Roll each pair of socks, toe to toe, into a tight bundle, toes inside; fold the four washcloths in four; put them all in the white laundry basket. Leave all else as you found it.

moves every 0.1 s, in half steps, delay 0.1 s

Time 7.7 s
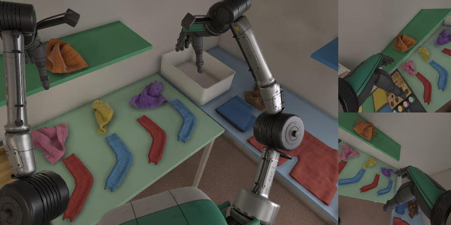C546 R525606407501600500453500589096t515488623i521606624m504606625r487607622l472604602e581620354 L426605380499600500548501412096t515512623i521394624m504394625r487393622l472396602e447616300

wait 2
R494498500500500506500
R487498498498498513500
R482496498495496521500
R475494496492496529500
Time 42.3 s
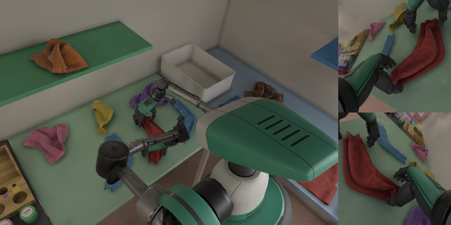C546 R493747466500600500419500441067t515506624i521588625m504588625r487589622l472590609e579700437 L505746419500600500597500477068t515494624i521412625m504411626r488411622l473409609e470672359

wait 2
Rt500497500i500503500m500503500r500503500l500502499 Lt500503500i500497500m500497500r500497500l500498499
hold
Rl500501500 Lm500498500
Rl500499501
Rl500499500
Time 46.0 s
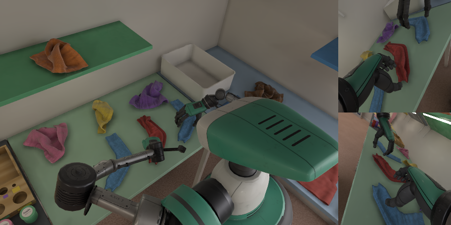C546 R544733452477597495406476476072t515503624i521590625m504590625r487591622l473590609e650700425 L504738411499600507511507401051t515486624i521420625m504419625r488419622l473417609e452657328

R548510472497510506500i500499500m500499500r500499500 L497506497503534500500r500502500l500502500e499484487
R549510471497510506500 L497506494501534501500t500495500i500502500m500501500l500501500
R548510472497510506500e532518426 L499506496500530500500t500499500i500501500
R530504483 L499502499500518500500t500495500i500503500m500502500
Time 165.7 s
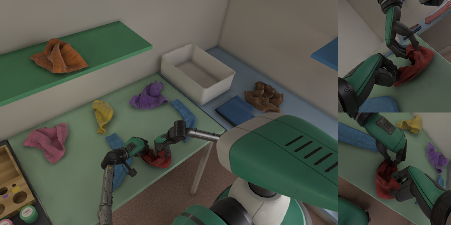C546 R515744415517597483432524569016t515532624i521562625m504565625r487559622l472560609e604719414 L492749421533587538444550434003t515462624i521444626m504444626r487443622l472441609e473707308

R501498499507500507500
R504496496514500515500
R506494495516500518500
R506496495516500518500 Lt497507501
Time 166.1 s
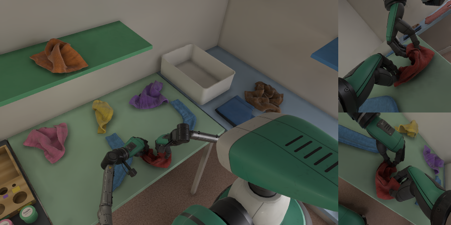C546 R516744414510599490430514570016t516532624i521562625m504565625r487559622l472560609e607719414 L492749421533587538444550434003t515462625i521444626m504444626r487443622l472441609e473707308

R503498497511500512500
hold
Lt498507501
hold
L500506500
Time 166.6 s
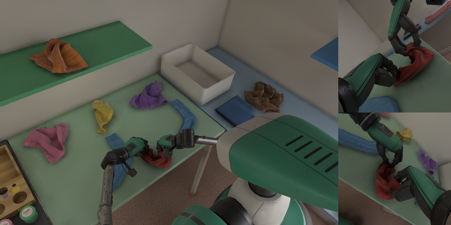C546 R516743414503600496429505571016t516532624i521562625m504565625r487559622l472560609e612721414 L492749421532587538444550434003t514462624i521444626m504444626r487443622l472441609e473707308

L500506506499502501500t499507502
L500506511499504501500
L498506515500506500500
L498506515500508500500
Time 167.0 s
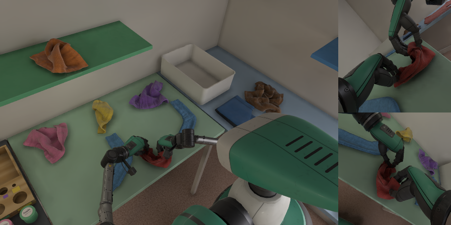C546 R516743414503600496429505571016t516532624i521562625m504565625r487559622l472560609e612721414 L492749422533587537443550435003t515463625i521444626m504444626r487443622l472441609e473707309

L498506515500508500500
L498506515500506500500t499506501
L499506517500506500500
L501504516500506503500
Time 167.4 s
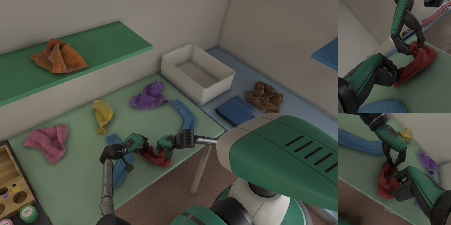C546 R516743414504600496429505571016t516532624i521562625m504565625r487559622l472560609e612721414 L491749425535587536440550438004t515463625i521444626m504444626r487443622l472441609e475706315

L502504514499508501500
L505504514500508500500
L509506513500508500500t499504501
L511506512500508500500
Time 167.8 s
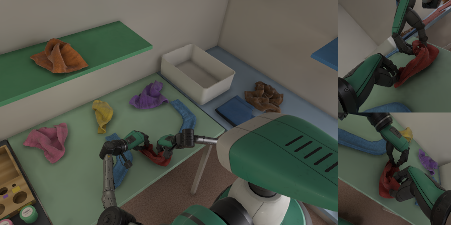C546 R516743414504600496429505571016t516532624i521562625m504565625r487559622l472560609e612721414 L492749428537587534436550442005t515464625i521444626m504444626r487443622l472441609e477705321

L511506512500508500500
L509504513500508500500
L512504513499508501500t499504501
L512506513499506501500t499503501
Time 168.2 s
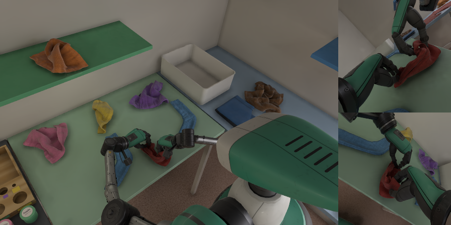C546 R516743414504600496429505571016t516532624i521562625m504565625r487559622l472560609e612721414 L494749431539587531433550446004t515464625i521444626m504444626r487443622l472441609e479704327

L511506512500508500500
L509504513500508500500
L509504513500508500500
L511504512501508501500
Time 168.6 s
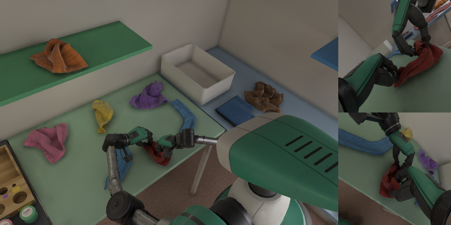C546 R516743414504600496429505571016t516532624i521562625m504565625r487559622l472560609e612721414 L496749433540587529430550449004t515463625i521444626m504444626r487443622l472441609e482702333

L507504507
Lt500503501
hold
hold
hold
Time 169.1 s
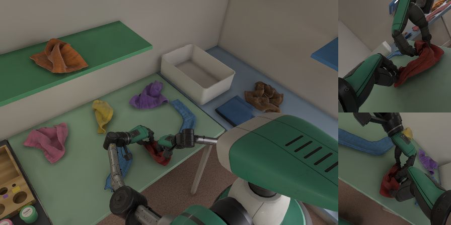C546 R516743414504600496429505571016t516532624i521562625m504565625r487559622l472560609e612721414 L497749435541587528428550452003t515462625i521444626m504444626r487443622l472441609e484701336

Lt500504500
R500500497 L503504497
R502500493497500497500 L506504495
R503500489496502496500 L509504492
R503500489496502496500 L509504489
R503502489496502496500 L509504489
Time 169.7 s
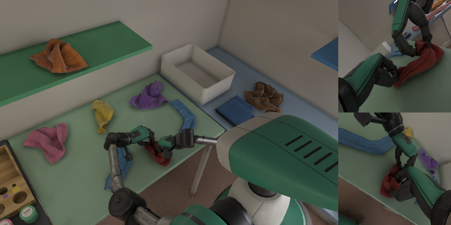C546 R516743413505600494430508571016t516532624i521562625m504565625r487559622l472560609e611721413 L498749434541587528428550452003t514463624i521444626m504444626r487443622l472441609e483702335

R503502489496502496500 L509502489
R503502489496502496500 L509502489
R503502489495502494500 L509504489t501503502
R502502487495502494500 L507504490
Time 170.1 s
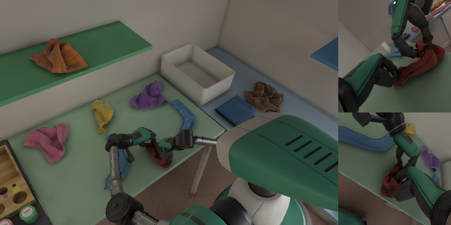C546 R517744410508599491431512572016t516532624i521562625m504565625r487559622l472560609e610721413 L500749432541587528428550452004t514463624i521444626m504444626r487443622l472441609e482703331

R502502490496502496500 L507504490
R502504493496500496500 L506504492
R499506496493500493500
R499506499490502493500 L503504497
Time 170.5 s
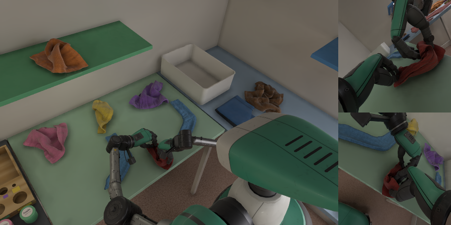C546 R518745408512599488433517572016t516532624i521562625m504565625r487559622l472560609e608722412 L501749430541587529428550452002t514462625i521444626m504444626r487443622l472441609e481704329

R497508500489502491500 Lt502504501
R497508503492502491500
R496508501492502491500
R499508501492500494500
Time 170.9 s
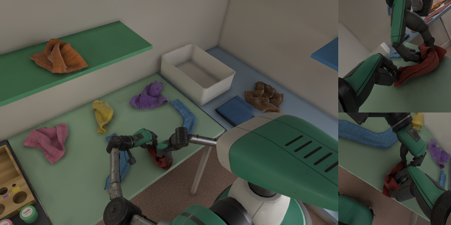C546 R517746408518597481435526571016t516532624i521562625m504565625r487559622l472560609e605722411 L501749430541587529428550452002t515462625i521444626m504444626r487443622l472441609e481704328

Lt501505500
hold
hold
hold
